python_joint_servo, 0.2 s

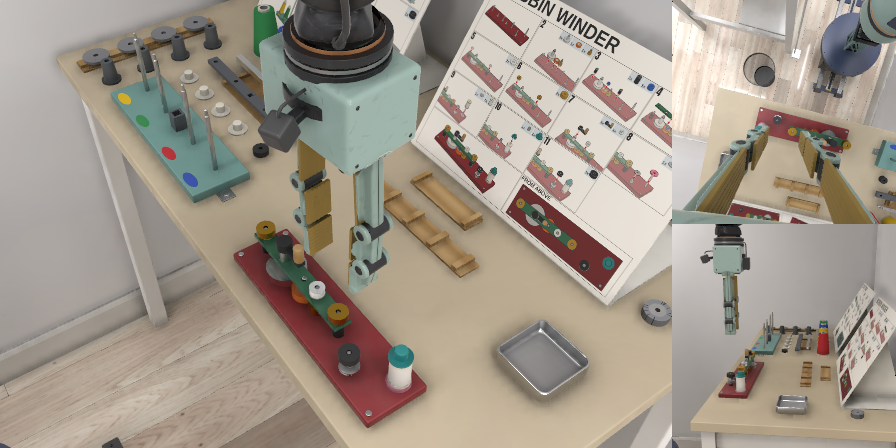R joints 33 29 101 0 51 140, 653 -406 1030, 0 0 -100, -11 99 0, 60. Torso joints 57. Camera 358 -846 1602, 39 59 -71, 83 -56 -1
arm.servo_j([0.579, 0.503, 1.759, 0.003, 0.881, 2.446])
arm.gripper.move(0.060)
torso.move(0.057)

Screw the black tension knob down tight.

finish()
